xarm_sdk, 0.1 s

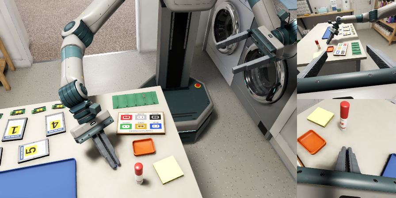R 822 -415 17, 55 41 -73, 60 -80 0, 7. L 578 8 232, 7 -95 -31, -100 -9 4, 128. Camera 1232 -356 736, -69 9 -72, 12 99 1
right.set_servo_cartesian([821.8, -414.9, 17.0, 179.7, -43.4, 36.9])
right.set_gripper_position(44)
left.set_servo_cartesian([578.4, 7.8, 232.0, 172.6, -72.0, -77.8])
left.set_gripper_position(850)

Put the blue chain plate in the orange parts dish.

right.set_servo_cartesian([785.7, -419.0, 13.6, 180.3, -43.0, 34.0])
right.set_gripper_position(56)
left.set_servo_cartesian([578.6, 7.8, 231.8, 172.7, -72.1, -77.9])
